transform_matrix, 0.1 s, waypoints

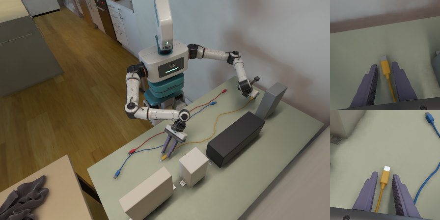R 569 -305 38, 20 -64 -74, -95 -30 0, 31. L 499 476 38, -8 64 -76, 99 12 0, 31. Base. Camera 1036 -492 964, -62 28 -74, 49 87 -8
right matrix: 0.226 -0.953 0.200 0.569 -0.709 -0.302 -0.637 -0.305 0.668 0.002 -0.744 0.038; gripper: 0.031
left matrix: -0.091 0.993 -0.080 0.499 0.756 0.121 0.644 0.476 0.649 -0.002 -0.761 0.038; gripper: 0.031
base: 0.000 0.000 0.000

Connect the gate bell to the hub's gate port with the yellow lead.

right matrix: 0.226 -0.953 0.200 0.572 -0.709 -0.301 -0.638 -0.315 0.668 0.003 -0.744 0.023
left matrix: -0.086 0.993 -0.079 0.497 0.756 0.117 0.643 0.487 0.648 -0.005 -0.761 0.024
